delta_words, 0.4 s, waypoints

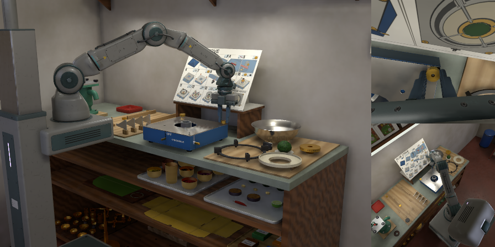R 170 414 1800, -1 100 0, 90 1 -43, 23. Base. Camera 508, 0 23 97, 100 0 0

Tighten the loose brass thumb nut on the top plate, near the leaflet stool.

R right 3 tipnear 1 cw 52 close 23 B500500500
